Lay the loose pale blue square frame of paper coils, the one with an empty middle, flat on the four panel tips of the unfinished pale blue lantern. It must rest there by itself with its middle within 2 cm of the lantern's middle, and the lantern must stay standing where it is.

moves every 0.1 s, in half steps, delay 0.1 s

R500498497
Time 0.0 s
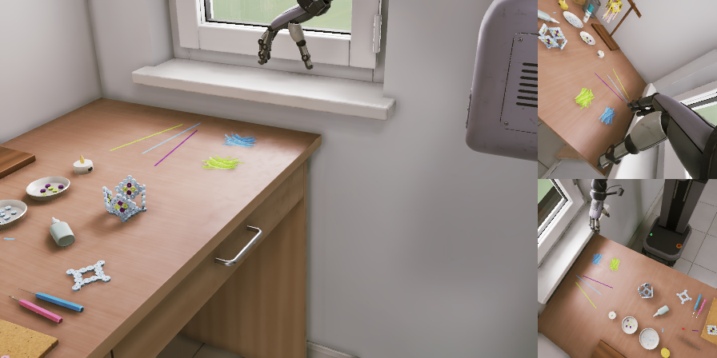C527 R508577531500600500411500546080t513490603i518589604m503590605r489590602e562485477

Rm500499500
Ri498500500m500484499r500491501
Ri496500500m500463488r500464495
Ri496500500m501452468r502446473
Ri497500500m502463463r502455456
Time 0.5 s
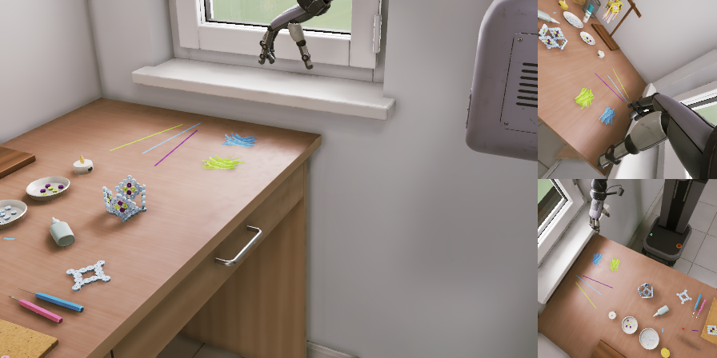C527 R508577531500600500411500546069t513490603i514589604m504554594r489556597e562485477

Rm502482472r502478459
Rr501496477
Rm500498494
Rm500500496r500500497
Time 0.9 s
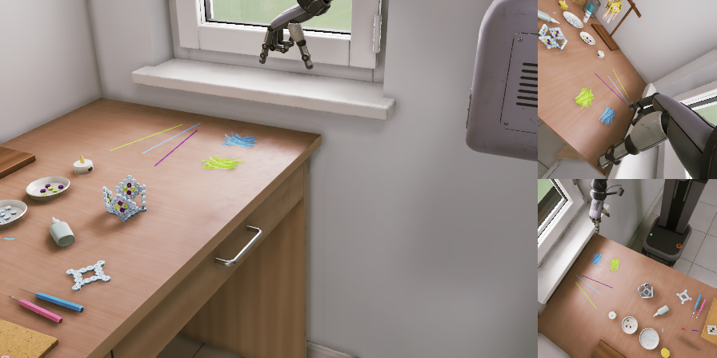C527 R508577531500600500411500546060t513489603i513589604m505536566r492534557e562485477

R499500499m500500496
R495504491499496499500
R487510482497492497500m500500499
R478518466495486494500e487508504
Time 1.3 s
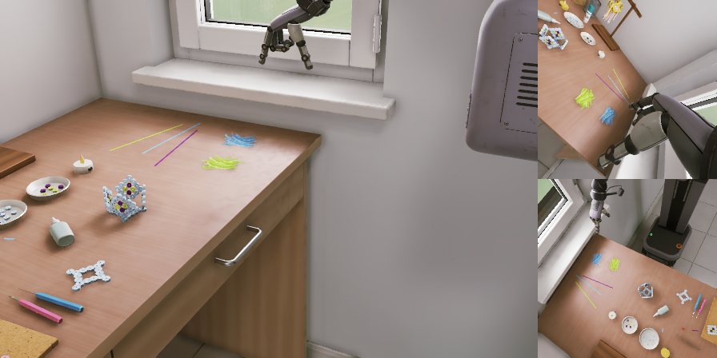C527 R507577530501600499411501545060t513489603i513589604m505536562r491534555e561485477

R468528453493482490500e483512508
R461538436491476487500e478516509
R454546420488470484500e473522509
R451554404485464481500e467528508
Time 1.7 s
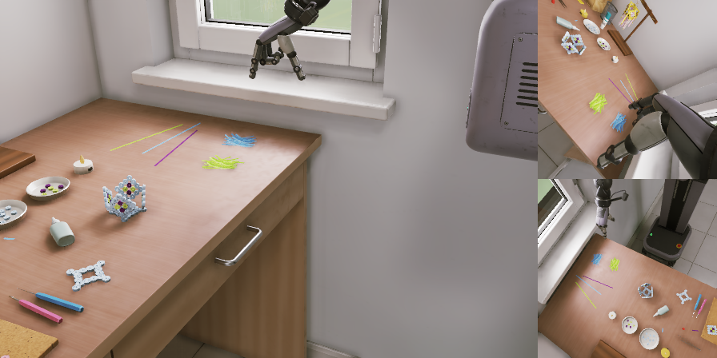C527 R501583521508600495406509533060t513489603i513589604m505536562r491534555e558488478

R450560389484460479500e463532510
R452564376483458478500e458536511
R455566365481456476500e457542512
R459566354483454475500e457546512
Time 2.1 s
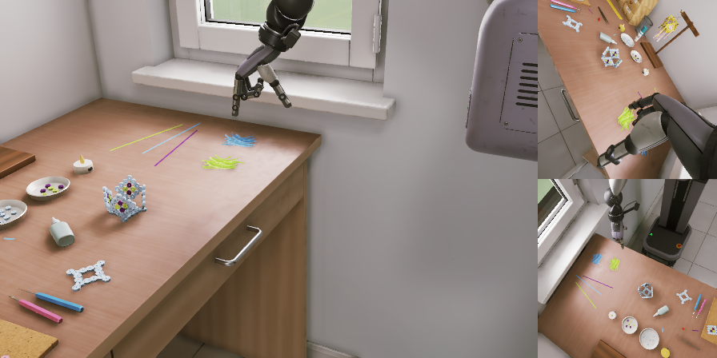C527 R493593502522597489403523509060t513489603i513589604m505536562r491534555e551493479

R462564348484454477500e456552511
R466558344485456478500e456556511
R469552344488458481500e456560511
R469544344491460484500e457562509
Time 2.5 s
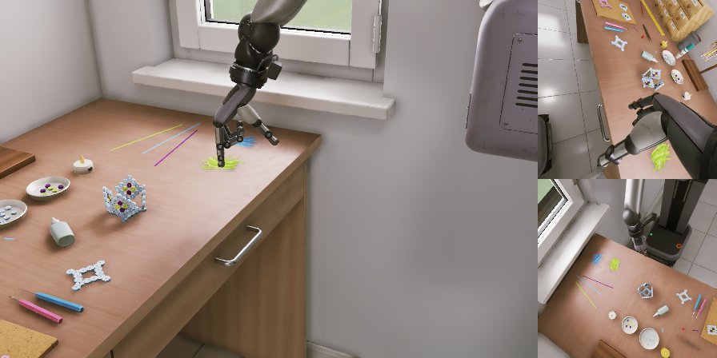C527 R488604476538592489409536481060t513489603i513589604m505536562r491534555e544503480

R466534350493466490500e459566508
R463524355493472495500e462568505
R455514365494480503500e466570504
R448502374495486507500e470570503
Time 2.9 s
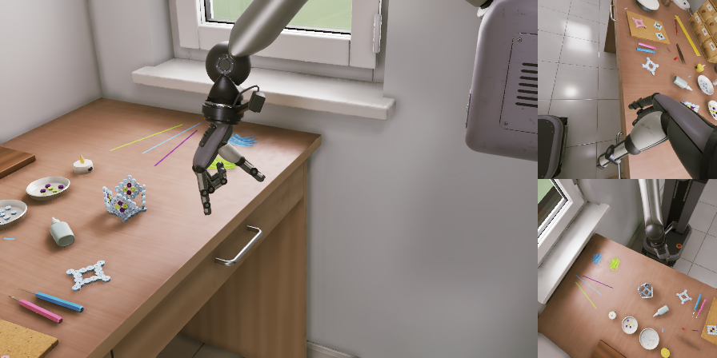C527 R482609452544589493415539464060t513489603i513589604m505536562r491534555e537514481

R440492387495496513500e472570502
R432484402495506518500e474570502
R426478419495516521500e477570499
R419472435493524522500e483566496
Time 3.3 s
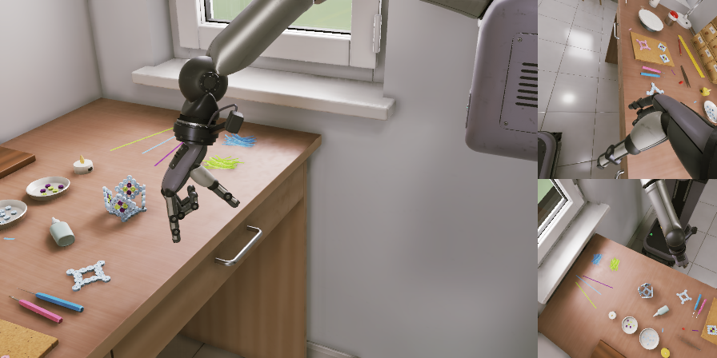C527 R471607434537592491412532463060t513489603i513589604m505536562r491534555e533525481

R417468454490532522500e486562497
R416468473490536522500e490560498
R418470491489542521500e492554497
R422476506488544519500e496550498
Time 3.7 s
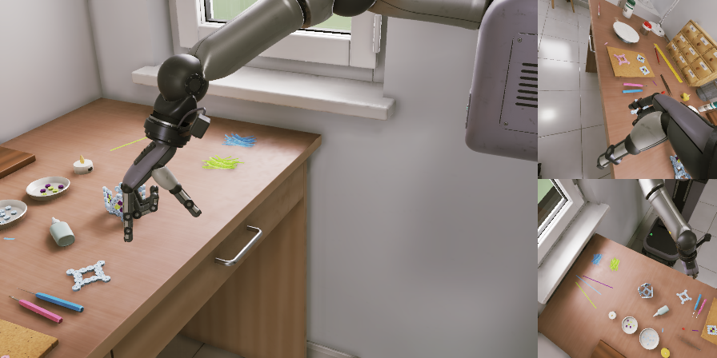C527 R457602428523595480404519480060t513489603i513589604m505536562r491534555e530536480

R430480518489544518500e496544498
R438486527491544514500e499542499
R445490531491542511500e497538497
R455494533492538510500
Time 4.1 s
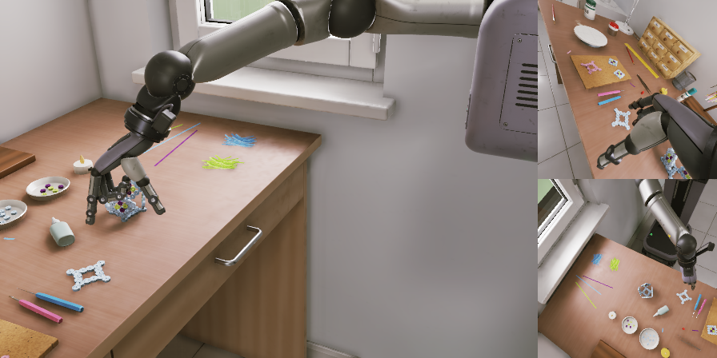C527 R445599431509595470401511504060t513489603i513589604m505536562r491534555e530543480

R463498531494532508500
R472498528495526507500
R481500523496518504500
R489500515497512503500
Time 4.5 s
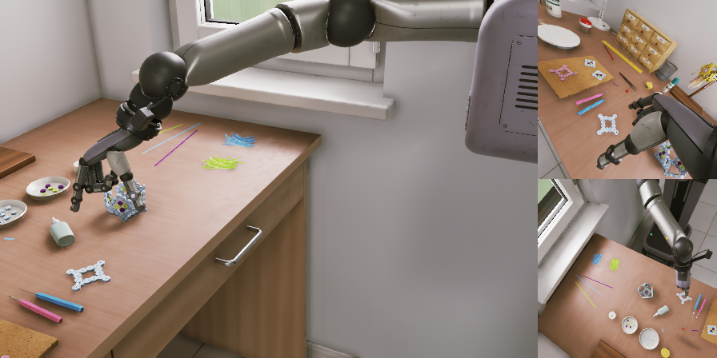C527 R439599436500594466402508520060t513489603i513589604m505536562r491534555e530545479

R495500507e501526501
hold
hold
hold
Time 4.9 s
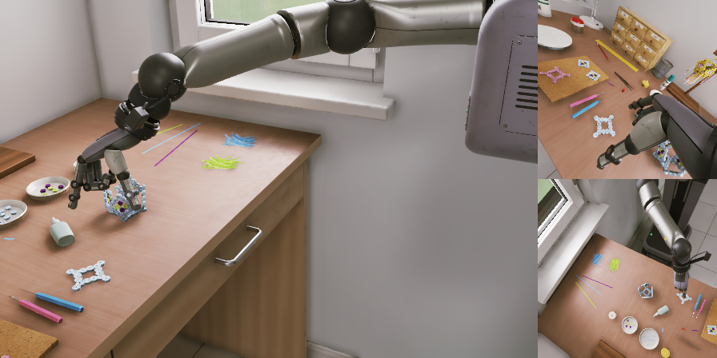C527 R438599437499594465403507522060t513489603i513589604m505536562r491534555e530547479

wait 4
R504498499
hold
hold
hold
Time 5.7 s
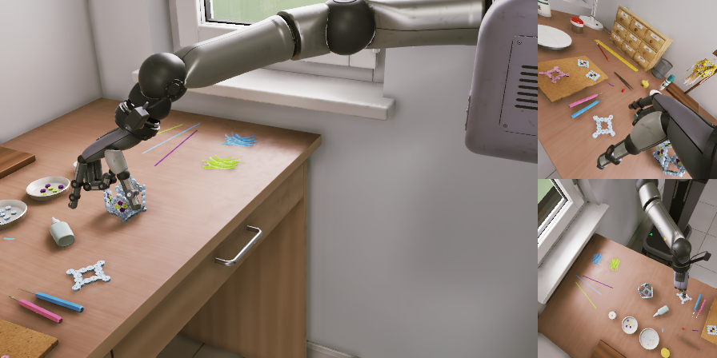C527 R439599437499594465403507522060t513489603i513589604m505536562r491534555e530548480

R501498499
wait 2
R492476480497508506500t500508501i499493501
R486458461492514512500t500511498i499489497
R482448451492518515500t500512495i500487493
R485456457494516514500t500512488i500487486
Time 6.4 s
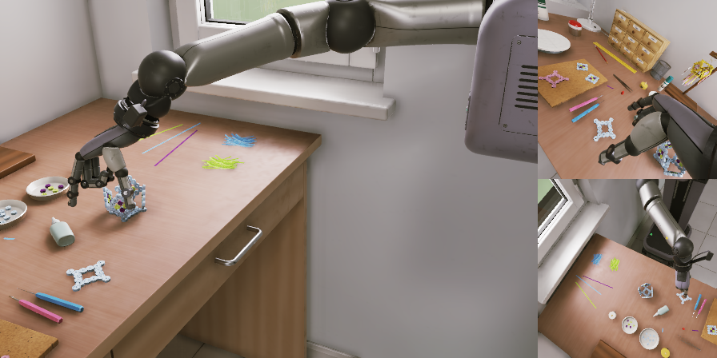C527 R437597435496593464403505525050t513496604i512582605m505536562r491534555e530546478

R490472474495510510500t500510488i501490489
Rt501511491i501490493
R499494496t500503499i500499500
Rt500512497i501490497m500500498r500500498
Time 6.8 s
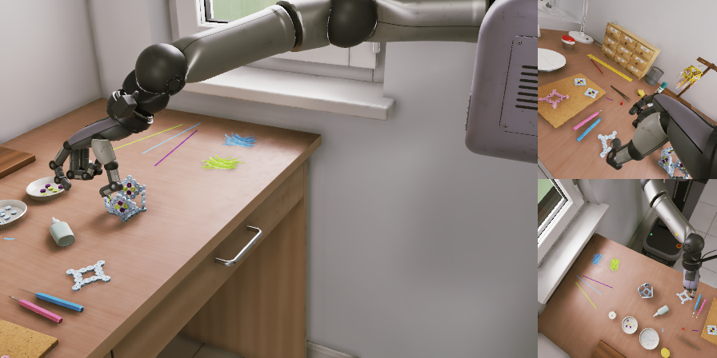C527 R435591430487591461405500532027t513511591i513566591m505536562r491534555e529543475

Rt500504499i500499500m500501500r501500500
Rt501511496i502489496m500500499r500500499
R503502500t500498500i500499501m500500501r500500501
R503512500t500506499i501491498m500500499r500500499e500514503
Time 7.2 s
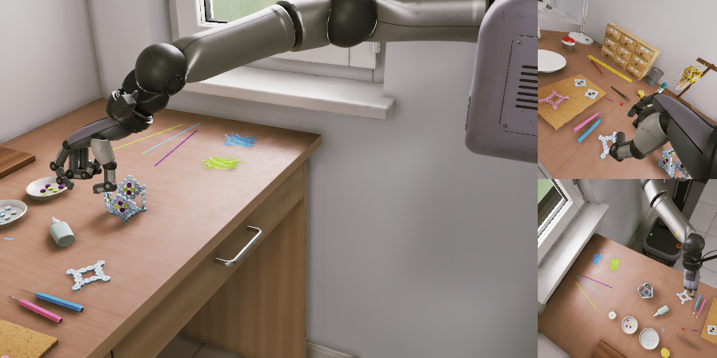C527 R435591429487591461405500532015t514520590i514559590m505537561r492534555e529543475

R503528500t500496501i499505502m500500501r500500501e500530503
R501546499e500550500
R500560500e499560499
R500572500e500568497
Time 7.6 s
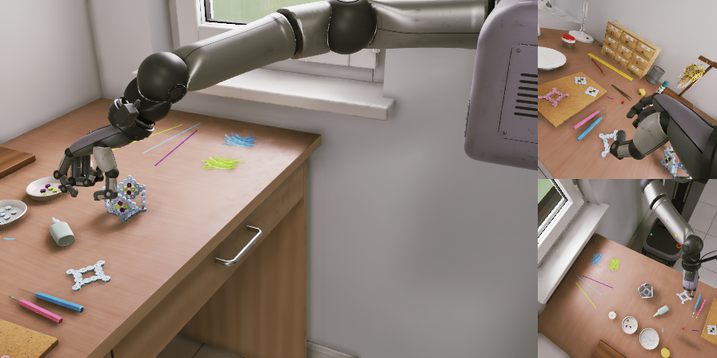C527 R435596429487591461405500532019t514517590i514561591m505537562r492534555e529550475

R501566499e499564499
R501562499e499562499
R501558499e500558500
R501556499e500558500
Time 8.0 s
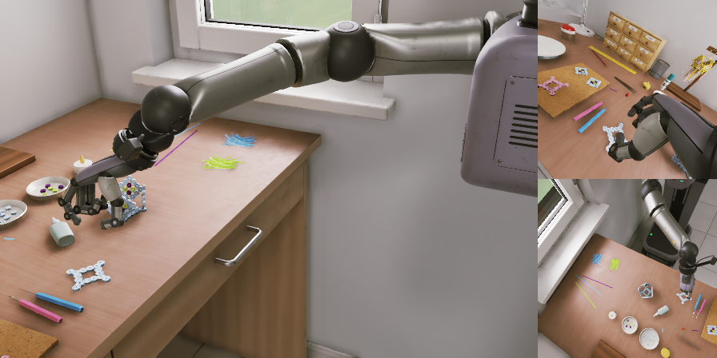C527 R435607429487591461405500532020t514516590i514562591m505537562r492534555e529561475

R501556499e500560500
R501558499e500560500
R501554499e500558500
R501544501e500552503
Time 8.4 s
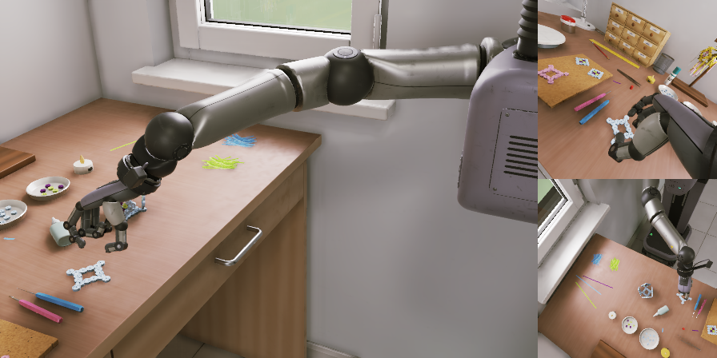C527 R435617429487591461405500532020t514516590i514562591m505537562r492534555e529571475

R501526499e499536501
hold
R501502499
hold
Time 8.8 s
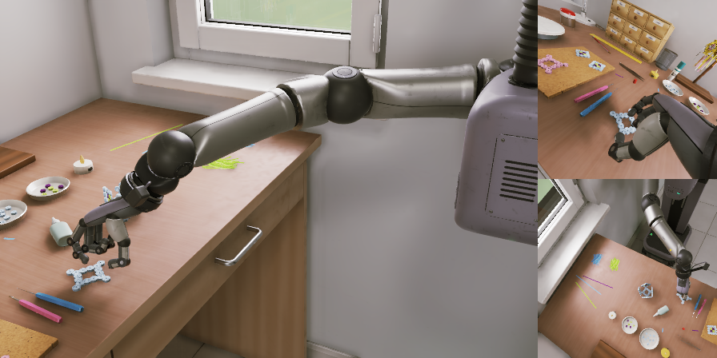C527 R435622429487591461405500532020t514516590i514562591m505537562r492534555e529575475

hold
R500520503
R498538507
R498546507
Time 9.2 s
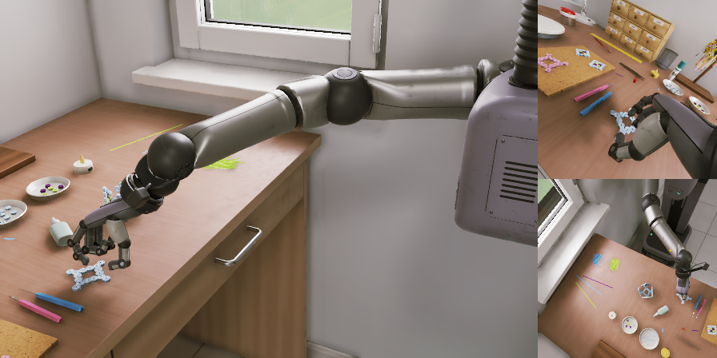C527 R435624430487591461405500532020t514516590i514562591m505537562r492534555e529576475

R498540504
R500526500
R501512499
R501508499501500499500
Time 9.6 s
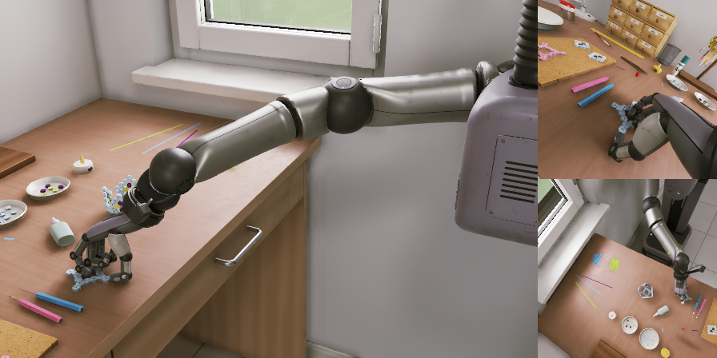C527 R434629430486591461405499532020t514517590i514563591m505537562r492534555e529579474

hold
Rt499499501
hold
Rt501508501i501492501
Rt500512501i501489501
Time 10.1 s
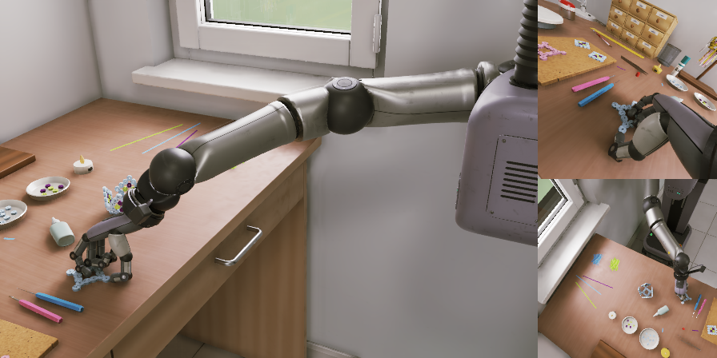C527 R434629430487591462405500532020t514516590i514562591m505537562r492534555e529579474

Ri501489500
Rt500506500i500499500
Rt499499498i500497498m500500499r500500499
Rt499502497i501495497m500500497r500500498
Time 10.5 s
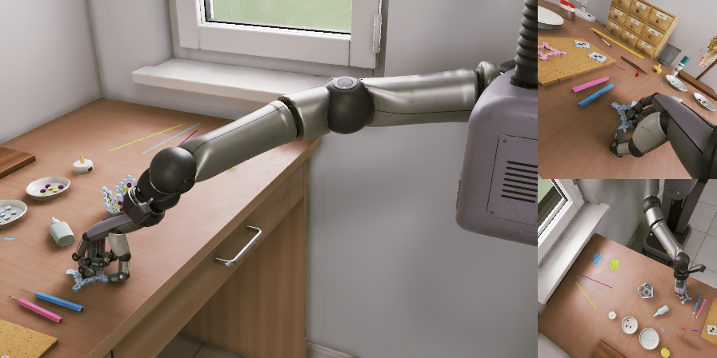C527 R435629430487591462405500532013t515521592i514558592m505537562r492534555e529579474

R500504500i501494497
R501494501t500504499i501494498m500500497r500500497
R501478504500498500500t500505499i501493498m500500497
R501456507500496500500i501492498r500500498
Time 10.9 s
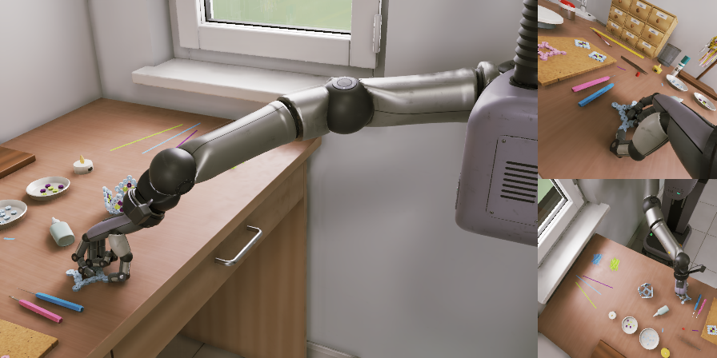C527 R435629430487592462405500532014t514521590i514557591m505537559r492534553e529578474

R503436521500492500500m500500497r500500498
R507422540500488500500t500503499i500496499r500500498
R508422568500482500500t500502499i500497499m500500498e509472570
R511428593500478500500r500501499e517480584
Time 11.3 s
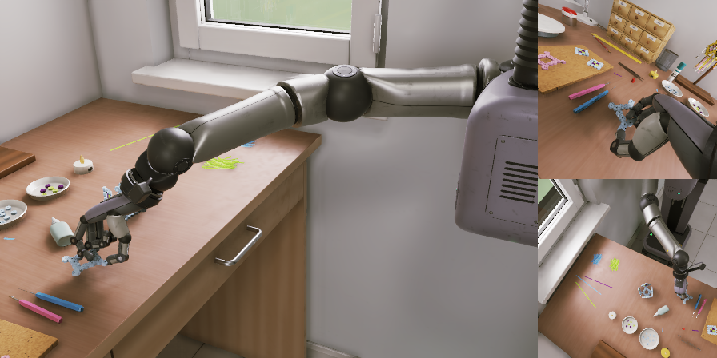C527 R435621433488592462404500528013t514521591i514556592m505537556r492534551e530574478

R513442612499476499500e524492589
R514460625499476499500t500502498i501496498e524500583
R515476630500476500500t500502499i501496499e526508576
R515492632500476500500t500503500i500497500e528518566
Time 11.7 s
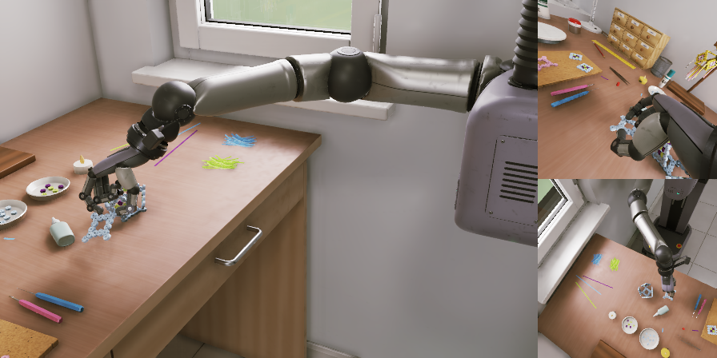C527 R437610453494591460401500514010t514522590i515553590m505537555r492535550e534572495

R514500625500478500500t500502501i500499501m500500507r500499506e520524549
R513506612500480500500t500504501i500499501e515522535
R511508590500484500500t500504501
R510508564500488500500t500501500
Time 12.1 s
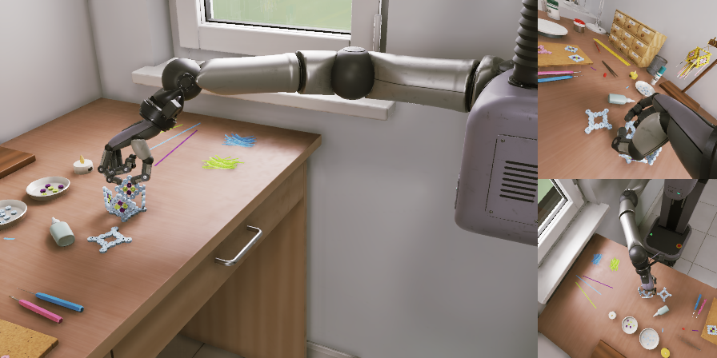C527 R439610473499591459400500502006t514525590i515551591m505536561r492534555e537575502

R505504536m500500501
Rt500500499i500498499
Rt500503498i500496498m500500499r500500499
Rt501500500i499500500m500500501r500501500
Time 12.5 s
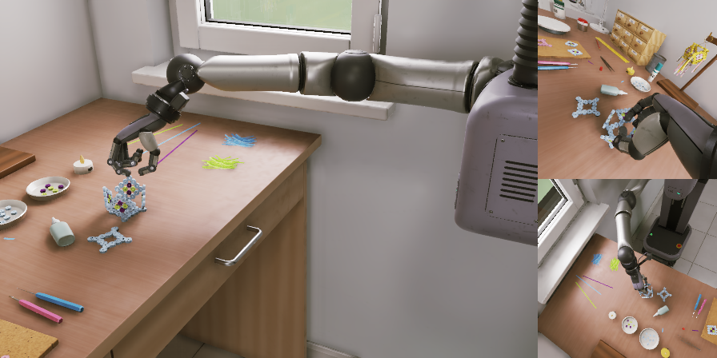C527 R440611480501591459400500498004t514527590i515550591m505536562r492534555e537576503

Rt500501500i500499500m500501500r500500499
R502490496500506500500t500497501i500504501m500500501r500500501
R500480494500514500500t499489504i499512502
R498472483503524500500t498484502i497519501
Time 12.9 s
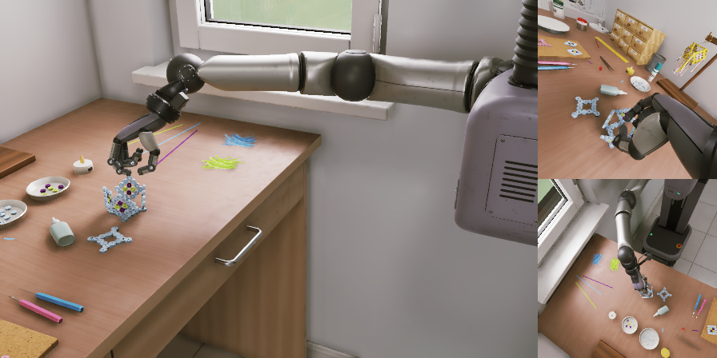C527 R440610480500591459400500501007t515525591i515553592m505537562r492534556e538575504

R493472471503534500500t498485501i497517500
R488480454503540500500t499489500
R484492444503546500500t500495499
R483504440503548500500
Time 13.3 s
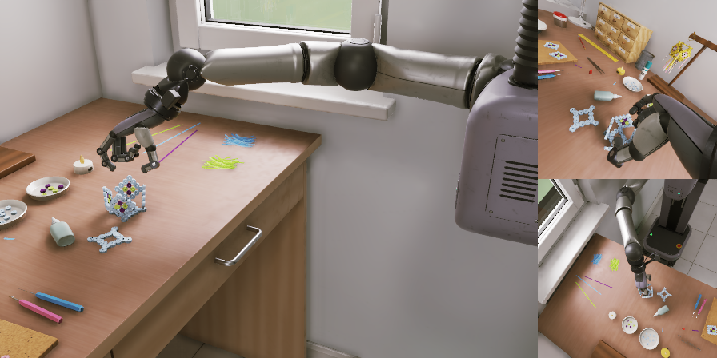C527 R438607474492592462402500522031t513509592i513569592m505536563r492534556e538570503

R484514438503548500500t500499499i500501500e479482457
R484522441501548499500
R484528444501550499500
R485532448503550500500
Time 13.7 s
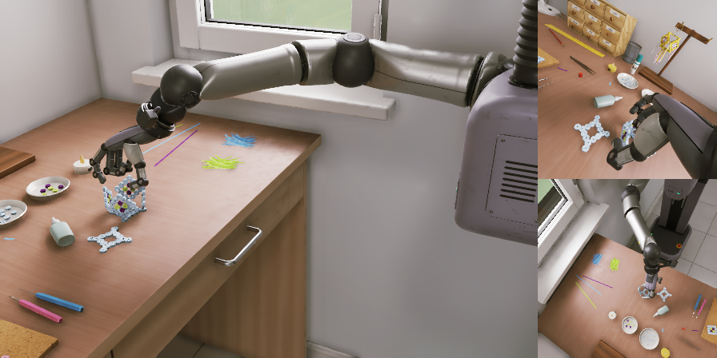C527 R435609466484592466410501544032t513509591i513570592m505536563r492534556e535567498

R488538451503550500500
R489540458503546500500
R492540467503540500500
R495536477503530500500
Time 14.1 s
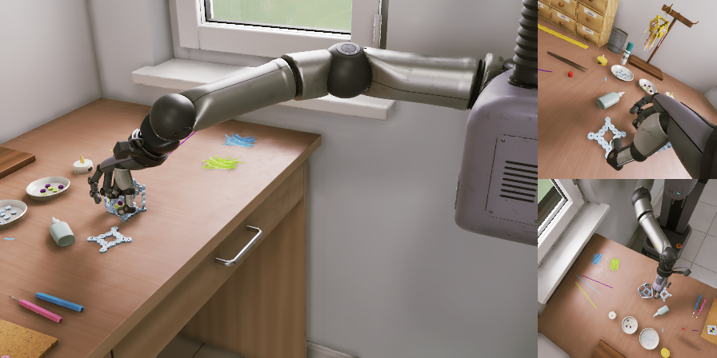C527 R432617458475593473428500569032t513508591i513570592m505536563r492534556e531569482

R498532486503520500500
R499524493500512500500
R500518497
R501510499
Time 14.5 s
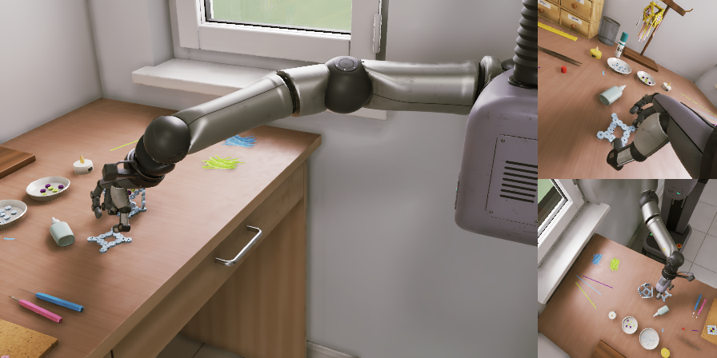C527 R432621456473593476435500576032t513508591i513570592m505536563r492534556e530572477

hold
hold
hold
R501516501
R500534503
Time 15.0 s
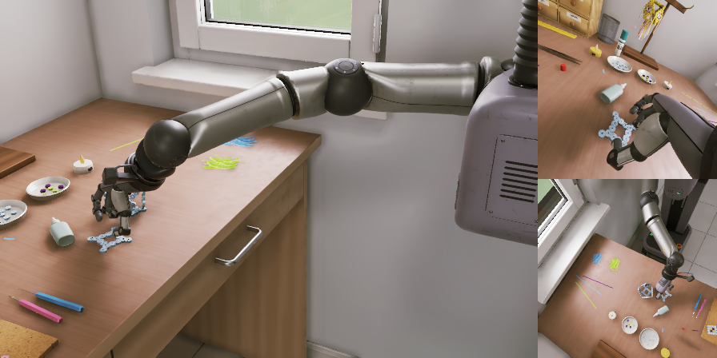C527 R432622456473593476435500576032t513508591i513570592m505536563r492534556e530572477

R500544503
R501538501
R501522501
hold
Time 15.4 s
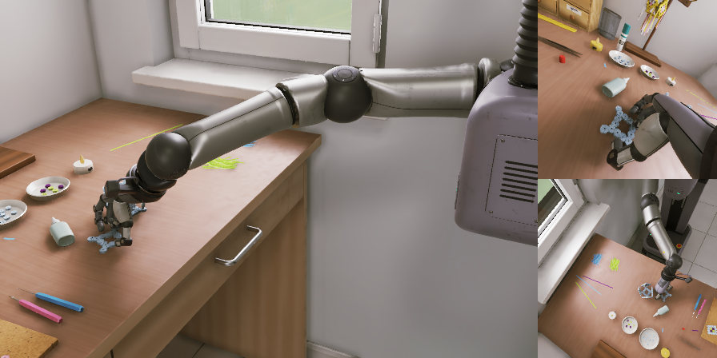C527 R432628457472593476435500576032t513508591i513570592m505536563r492534556e529575476

R500506500501500499500
hold
Rt498500501
Ri500500501
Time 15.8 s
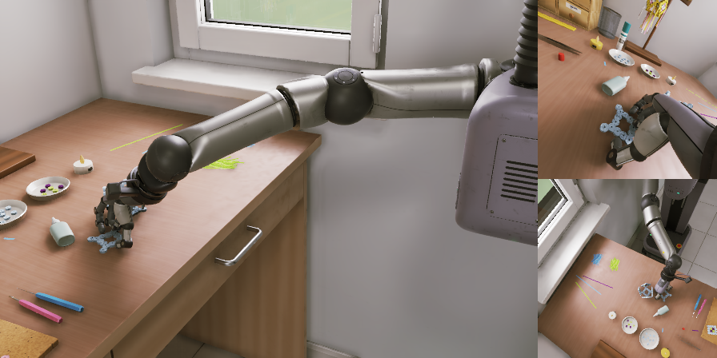C527 R432628457473593477435500576032t514508591i513570592m505536563r492534556e529576475

hold
Rt500508499i501491500
Rt500512499i501488500
hold
Ri500497500
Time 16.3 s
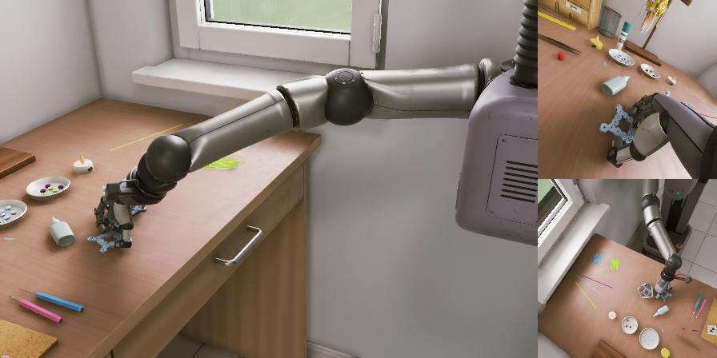C527 R432629457473593477435500576024t514513591i513564592m505536563r492534556e529576475

Rt499501499i500497499m500500499r500500499
Rt499503499i501495498m500500498r500500498
R501500499i501494498m500500497r500500497
R503490497t500505499
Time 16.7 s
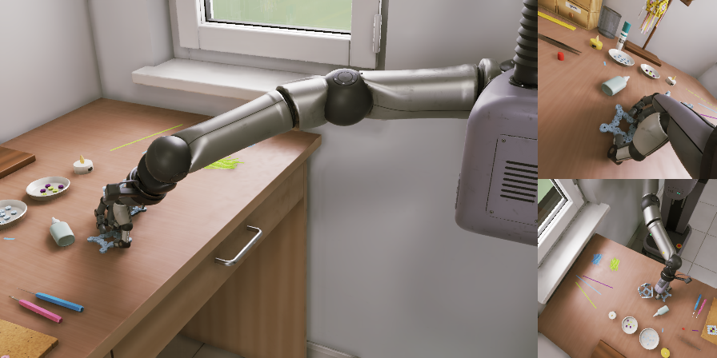C527 R432629457473593477435500576023t514514591i513564592m505537561r492534554e529576475

R501474499500498500500i501493498m500500497r500500498e499492511
R501456501r500500498
R502436511500496500500t500503499i501495499m500500497r500500498
R503416524500492500500i501496499r500500498
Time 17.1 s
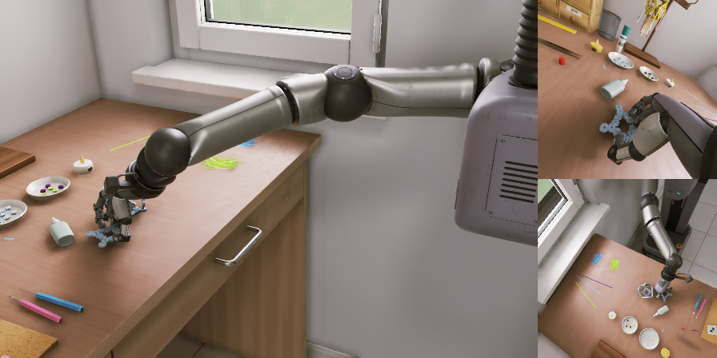C527 R432623457473593477434500575023t514514591i513563592m505537558r492534552e530573478

R506412546500490500500m500500498r500501498
R509420575500490500500
R511446593500490500500i500496499
R511472595500490500500e523488576
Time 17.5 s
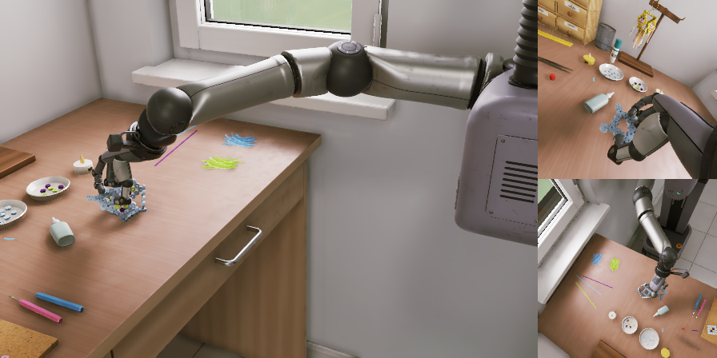C527 R433610468474593475430500572023t514514591i514563592m505537556r492535550e532565488

R509496581500492500500
R507506561500494500500
R505510541
R505510520
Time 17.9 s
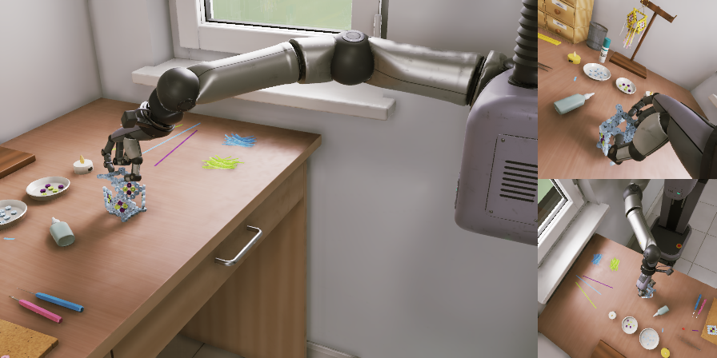C527 R434610479475593474427500569023t514514591i513563592m505537556r492535550e535566496

hold
hold
hold
hold
R501510501506502495500
